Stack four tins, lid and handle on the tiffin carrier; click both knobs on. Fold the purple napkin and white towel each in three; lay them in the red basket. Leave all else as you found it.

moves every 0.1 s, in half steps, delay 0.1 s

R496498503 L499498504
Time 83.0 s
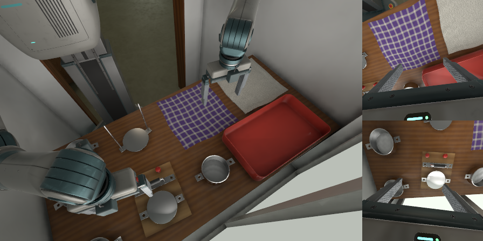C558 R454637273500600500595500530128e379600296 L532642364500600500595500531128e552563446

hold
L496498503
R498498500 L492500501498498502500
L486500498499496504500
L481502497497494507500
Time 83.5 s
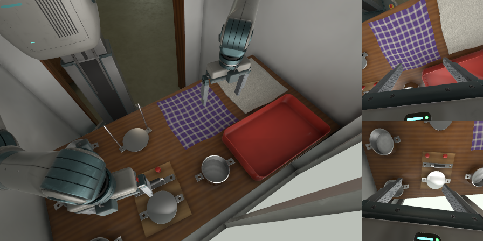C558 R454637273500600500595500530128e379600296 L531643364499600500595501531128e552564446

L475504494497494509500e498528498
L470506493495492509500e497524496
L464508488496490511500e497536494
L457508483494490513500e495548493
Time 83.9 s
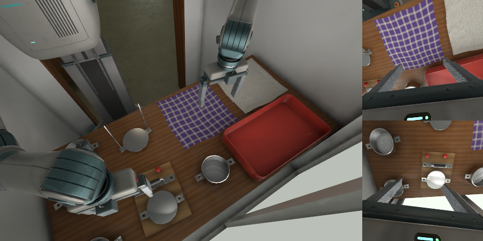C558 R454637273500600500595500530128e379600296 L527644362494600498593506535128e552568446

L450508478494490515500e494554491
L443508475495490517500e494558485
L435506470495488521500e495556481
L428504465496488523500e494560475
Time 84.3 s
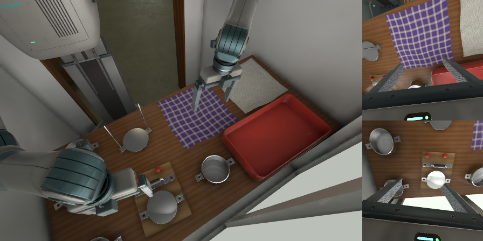C558 R455637273500600500595500530128e379600296 L519646358485599495590516540128e551576444

L423502460494488523500e493560469
L414500455494490525500e490568461
L407496450494490525500e491564453
L400490445496492527500e489568445
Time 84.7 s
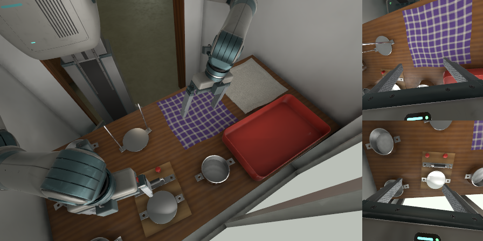C558 R454637273500600500595500530128e379600296 L506646351473596491584529545128e550585439

L394484444496494527500e488564435
L387478441496496527500e486562427
L383472441498498527500e487554419
L377464440498500527500e486548409
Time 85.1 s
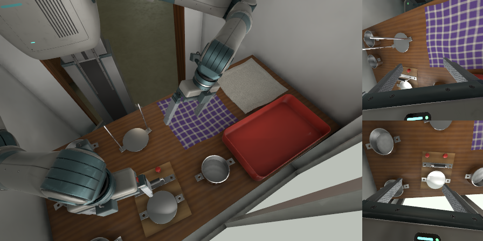C558 R455637273500600500595500530128e379600296 L490644342459591488578541547128e548595428

L376458443500502526500e482544400
L372452445502506524500e483534391
L371446450504508524500e480528386
L368440456503510522500e477518380
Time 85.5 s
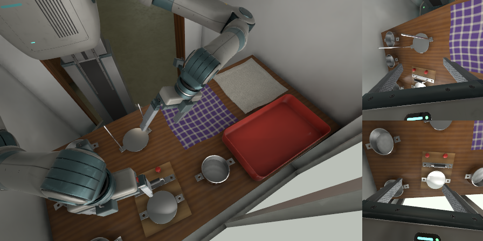C558 R454637273500600500595500530128e379600296 L470637333447584490573551546128e545601411

L368438462505510517500e474510376
L370434470506512515500e472498373
L373434478506514511500e470486371
L378434487507516507500e467474370
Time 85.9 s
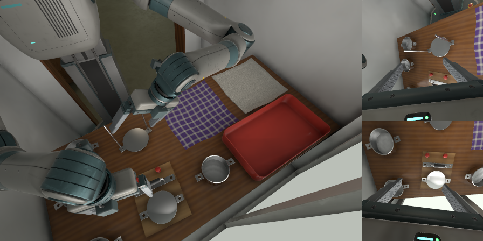C558 R454637273500600500595500530128e379600296 L449627327440580496571556544128e541601391

L384436496509518503500e463464370
L389438503510518498500e461452370
L396440508510518496500e458444375
L403446515509518493500e455432380
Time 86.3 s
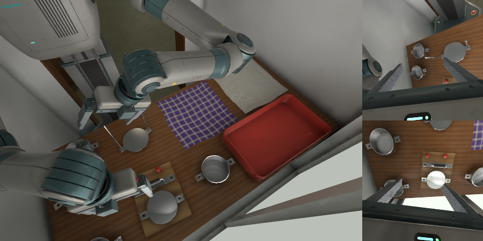C558 R454637273500600500595500530128e379600296 L432617326440580506575554539128e535594370

L412450522508516489500e452428388
L421456527508516485500e451420394
L430462529507514483500e448416403
L438468530507512481500e448410411
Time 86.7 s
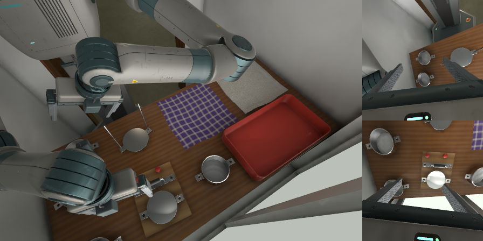C558 R454637273500600500595500530128e379600296 L419610330447583515582546535128e527582352

L448472530506510477500e444408418
L456476531506510475500e448408427
L465482532506508475500e445410436
L470486531504506475500e447408446
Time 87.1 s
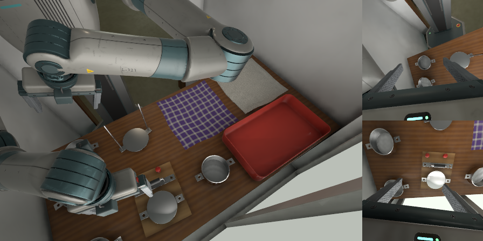C558 R454637273500600500595500530128e379600296 L411606334459589521589533531128e518567339

L478490528502504473500e448412452
L484490525502504473500e451416459
L487492522502502473500e450424463
L491494520500502476500e453426471
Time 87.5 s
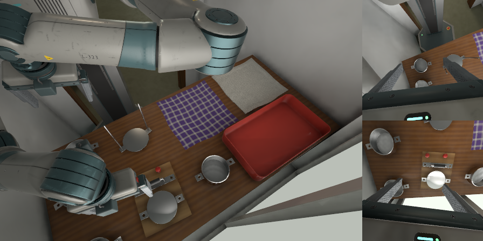C558 R454636273500600500595500530128e379600296 L409605338473594523593520530128e510553332

L495496519501500478500e458430478
L499498516499500480500e463440484
L500498514499498482500e466446487
L502498512499498482500e470454489
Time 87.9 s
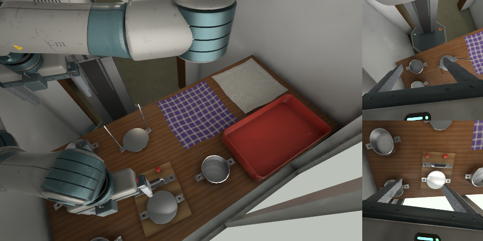C558 R454637273500600500595500530128e379600296 L408605341484596523595509530128e503542329

L502498510499498484500e476460492
L503498508498500488500e479470495
L501498506499500492500e483480497
L501498504499500494500e494484499
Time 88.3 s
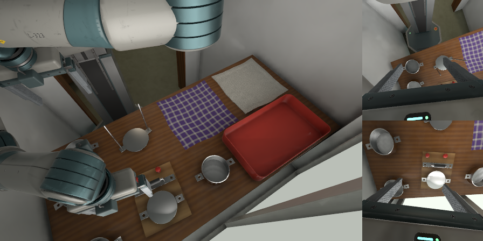C558 R454637273500600500595500530128e379600296 L409605342491597522595502530128e499536327

Le496494499
hold
hold
hold
hold
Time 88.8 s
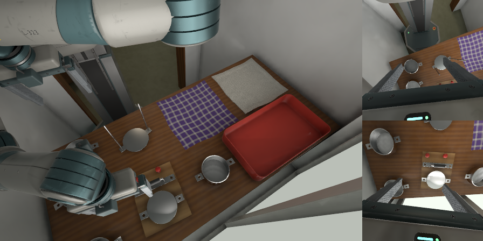C558 R454637273500600500595500530128e379600296 L409605342493597522595500531128e498535327

L497498505
hold
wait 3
B500503500
B498509500
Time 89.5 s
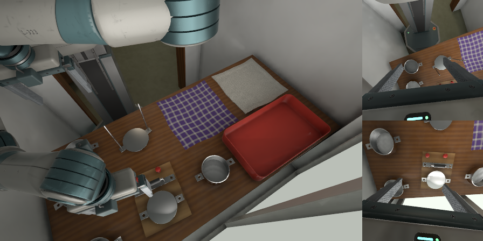C558 R454637273500600500595500530128e379600296 L409605342493597522595500531128e498535327

B497519499
L503498506 B495529499
B493539498
B492546498
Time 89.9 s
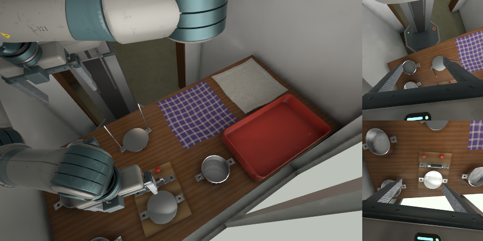C558 R461637276500600501595500530128e389600301 L416605346493597522595500530128e507534332

B491554498
B490560498
B489564497
R501498504 B488567497
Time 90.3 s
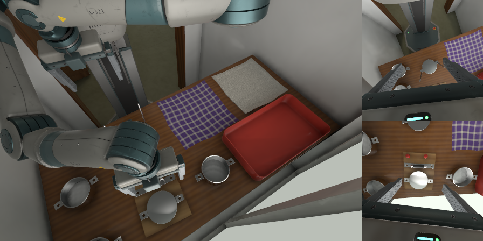C558 R482637287500600500596500530128e409600312 L437605357493597522595500530128e528534342

B488570497
B488572497
B488571498
B488569498
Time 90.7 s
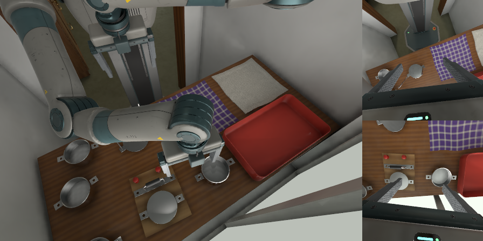C558 R507636300500600500596500529128e435600326 L463605371493597522596500529128e554534355

B489565498
B490560497
B490554498
B491547498
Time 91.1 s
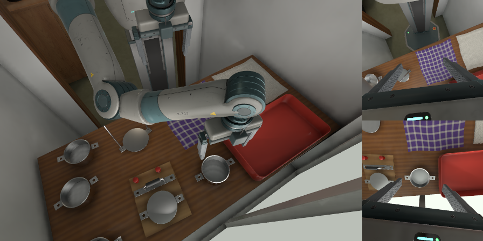C558 R530637312499600500596500528128e457600338 L487605382493597522596501528128e577535366

B493539499
B495530499
B497520499
B498510499
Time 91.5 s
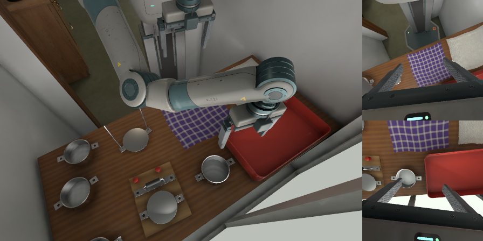C558 R544636318499600500596500528128e469600344 L500605389493597522596501528128e588535371

hold
hold
hold
hold
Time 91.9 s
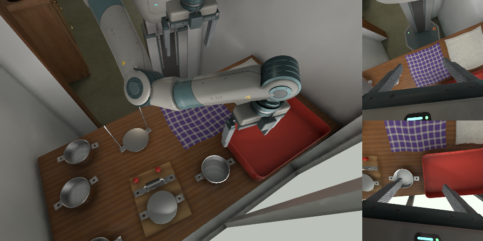C558 R544637318500600500596500528128e469600344 L500605390493597522596500528128e589535372

hold
hold
hold
hold
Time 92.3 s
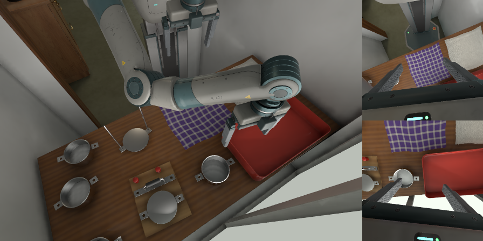C558 R545637319500600500596500528128e470600344 L501605390493597522596500528128e589535372

hold
R500496502
R504492501498504498500e499486492
R508484501496508499500e498474486
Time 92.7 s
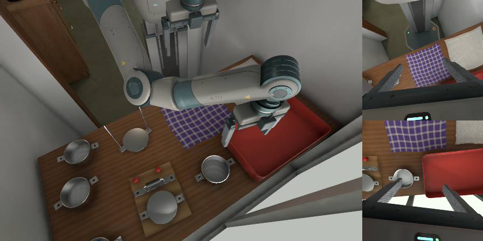C558 R544636319500600500596500528128e470599344 L501605390493597522596500528128e589535372

R512478500495512497500e495460479
R514472500495516497500e492446473
R514468498493522497500e489430467
R512464498493528497500e484418464
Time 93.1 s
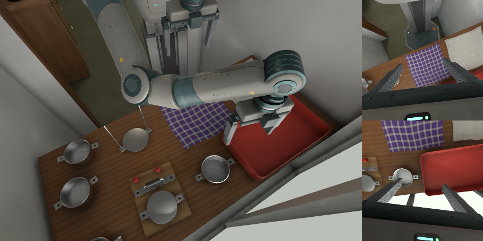C558 R547633318501600498598500521128e468592340 L501605390493597522596500528128e589534372

R506464499495534497500e480404461
R498466498498540498500e474394462
R487468496500548498500e474388464
R476470492502556500500e471380468
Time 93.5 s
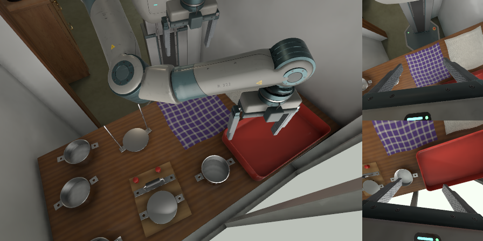C558 R548628318501600494600499502128e465576334 L501605390493597522596500528128e589535372

R463470486504564499500e463372471
R452470479504570499500e462374476
R443468475504574499500e459372484
R438468469504578499500e460382490
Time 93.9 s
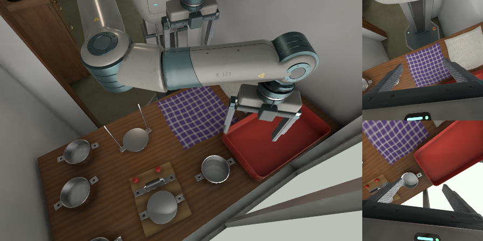C558 R543624315499600495595499468128e458556330 L501605390493597522596500528128e589535372

R436466466506578499500e457388497
R436464464506578497500e460396500
R438466463504574497500e460408504
R444466464504568497500e467420507
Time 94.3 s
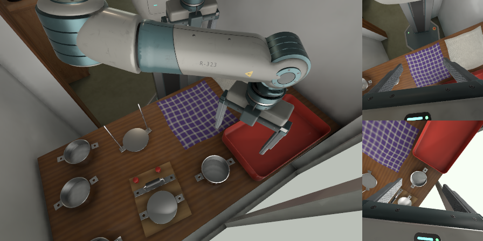C558 R533619310498600498573500431128e451538329 L501605390493597522596500528128e589534372

R453468469502558498500e473436508
R461472474501548496500e477448508
R471480482502534498500e485466506
R480486489502520498500e492480503
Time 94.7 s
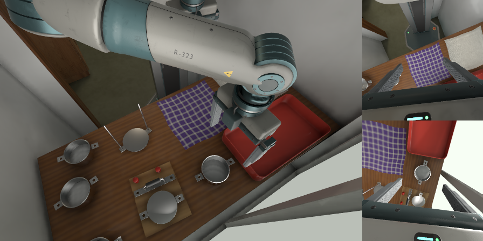C558 R526615305499600500549500413128e447530330 L501605390493597522596500528128e589534372

R489492496500510500500
hold
R498498502
hold
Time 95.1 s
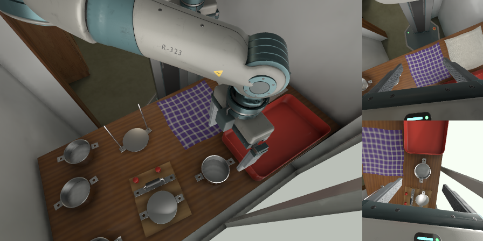C558 R524613303500600500541500409128e446526331 L501605390493597522596500528128e589534372

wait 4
R499496504
hold
hold
hold
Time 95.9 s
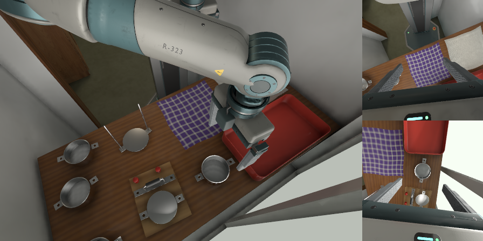C558 R524613303500600500541500409128e446526331 L501605390493597522596500528128e589534372

hold
R498500502 L500500502
R498508502e502516500 L500508502e504514501
R498520502e502528500 L500520502e504526501
R499534504e502542500 L498534502e502540502
R498546502e504556499 L498548502e502554500
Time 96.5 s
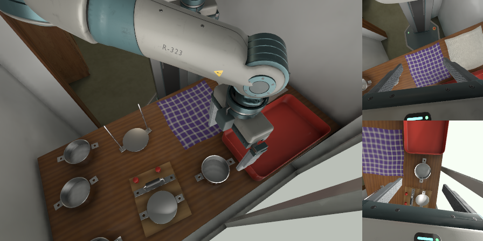C558 R524615304500600500541500409128e446529331 L501607390493597522596500528128e589537372

R500560502e504566497 L498560502e502564500
R500566502e504570497 L498566502e502568500
R500566502e504570497 L498566502e504568499
R498560502e504566497 L500562502e504566499
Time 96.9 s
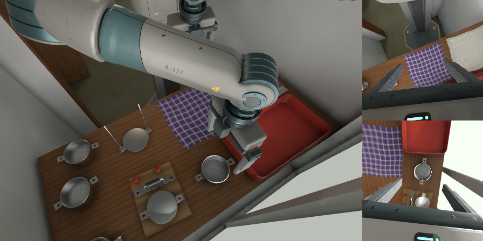C558 R524625304500600500541500409128e446538331 L501616390493597522596500528128e589547372

R498554502e504560499 L500556502e504560499
R498550502e502556500 L500550502e504556501
R499550504e504558499 L498550502e502556502
R501552504e504560499 L498552502e502558502
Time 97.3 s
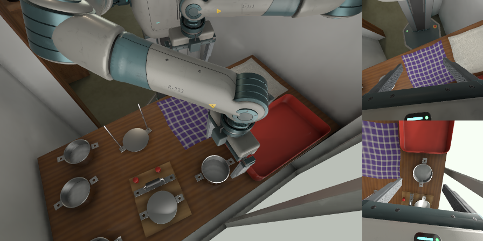C558 R524634303500600500541500409128e446547331 L501626390493597522596500528128e589556372

R500552502e504560499 L498552502e502558502
R500552502e504560499 L498554502e502558502
R498554502e504562499 L500556502e502560502
R498556502e502564500 L500558502e504562501
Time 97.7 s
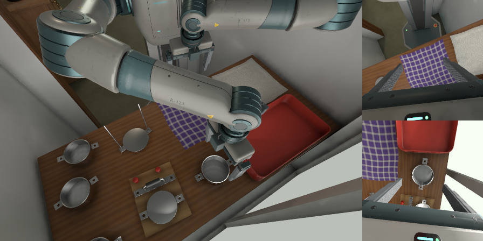C558 R524643304500600500541500409128e446556331 L501634390493597522596500528128e589564372

R498556502e502564500 L500556502e504562501
R500556502e504564499 L498556502e502564500
R500554502e504562499 L498554502e502562500
R500550502e504560499 L498552502e502558500
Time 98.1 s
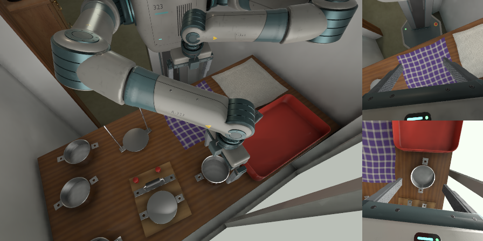C558 R524652304500600500541500409128e446565331 L501644390493597522596500528128e589574372

R498542502e502554500 L500542502e502550502
R498528502e502542502 L500528502e503538504
Re502524502
hold
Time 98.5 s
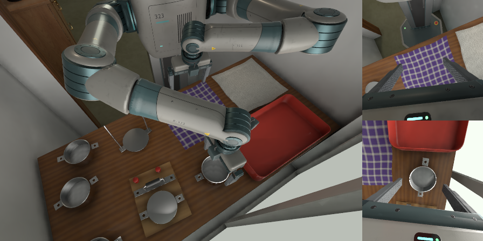C558 R524659304500600500541500409128e446572331 L501650390493597522596500528128e589580372

hold
hold
R500522502
R500544502
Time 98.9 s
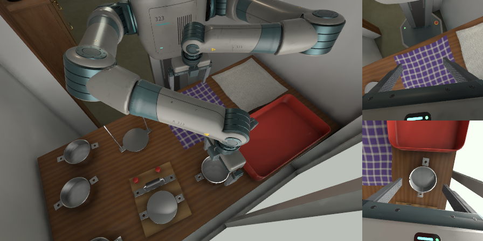C558 R524659304500600500541500409128e446572331 L501650390493597522596500528128e589580372

R500564502 L498500502
R500570502500500498500
R500564502
R500550502
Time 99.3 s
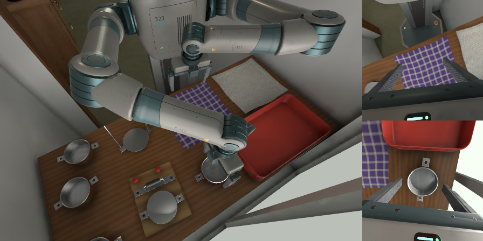C558 R524669304500600500541500409128e446578330 L501650390493597522596500528128e589580372

R500532502
R500514502500500500500
hold
R498500502500500500460
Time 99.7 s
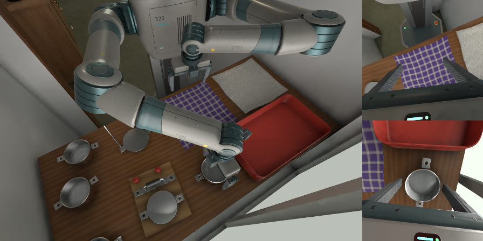C558 R524674304500600500541500409128e447581329 L501650390493597522596500528128e589580372

R498500502500500500460
R498498502500500500460
R498498502500500500490
R498498502500500500490
R498498502500500500490
hold
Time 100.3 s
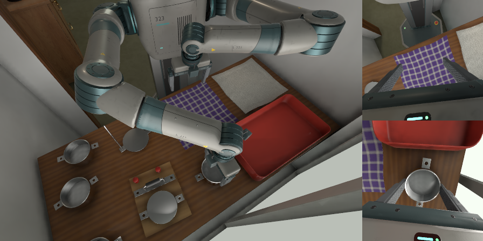C558 R524674304500600500541500409101e447581329 L501650390493597522596500528128e589580372

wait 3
R500472502e505488503
R498444502e499466508
R489408506
R472388515500498500500
R449386526500496500500
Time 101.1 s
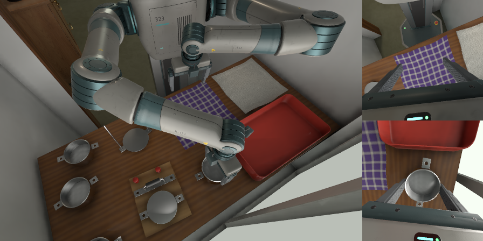C558 R523665304500600500541500409101e444573330 L501651390493597522596500528128e589580372

R429392538500494500500
R414400544500492500500e407434515
R405406549502492500500e400436520
R403408550502490502500
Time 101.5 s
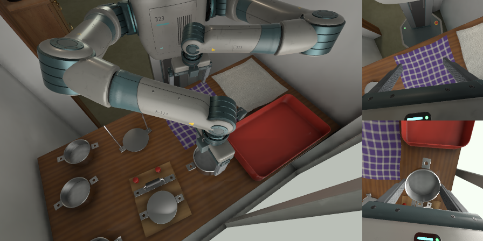C558 R512649309501600499544499410101e430562333 L501650390493597522596500528128e589580372

R401410552502490502500
R401408552502490502500
R401410550500492502500
R399414552500492502500
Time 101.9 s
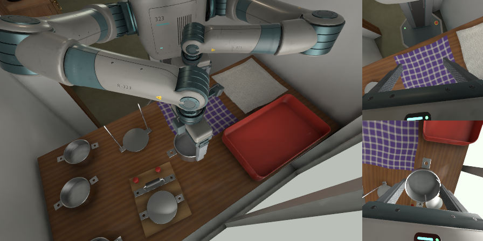C558 R497634317501600500549499413101e413554338 L501650390493597522596500528128e589580372

R397420555500492500500
R389432556502490502500e391476543
R384446559502490502500e386486546
R380462561502488502500e384498549
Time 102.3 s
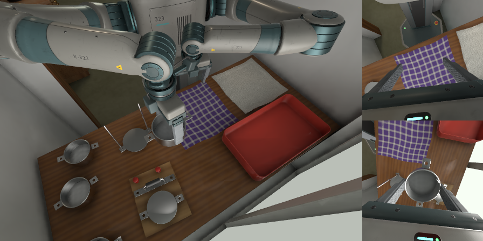C558 R480622325501600500553499415101e395549345 L501650390493597522596500528128e589580372

R378474564500488502500
R377486566500488502500
R377492566500488502500
R378496564502490502500
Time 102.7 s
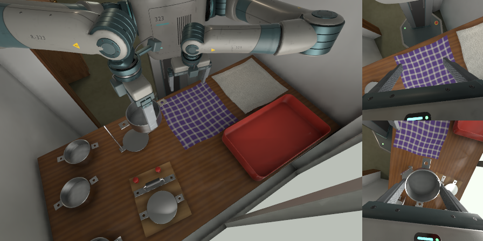C558 R461618335501600499558499419101e375551354 L501650390493597522596500528128e589580372

R384498561502490502500
R401498552502492502500
R423500540500494502500
R453498526500496502500
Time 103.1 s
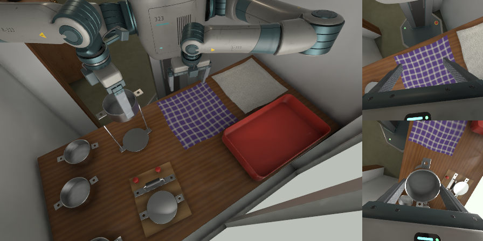C558 R443618344501600500562499422101e359558363 L500650390493597522596500528128e589581372

hold
hold
hold
R501498504
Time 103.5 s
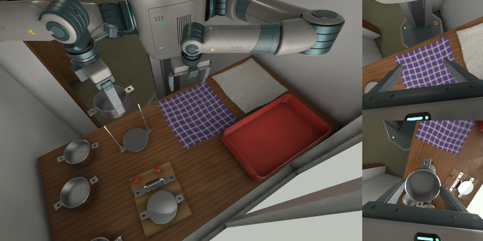C558 R439618346500600500563500423101e357559364 L501651390493597522596500528128e590581372

hold
R506508497e505498495
R518522485e516500483
R527538476e524504474
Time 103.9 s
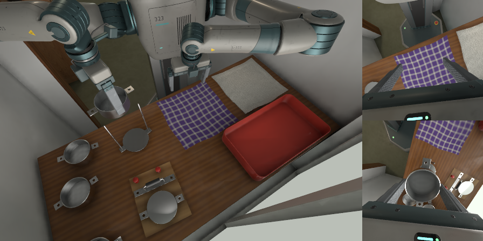C558 R439620345500600500563500423101e357559364 L500650390494597522596500528128e589580372

R532550471e527510467
R528550475e524512470
R518546485e515516477
R509542494e504516485
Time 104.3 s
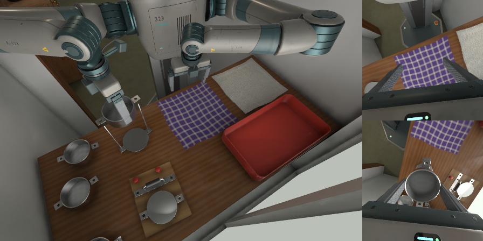C558 R443628341500600500563501423101e361560359 L501651390493597522596500528128e589580372

R504542499500498498500
R502550502
R503564504
R501582504
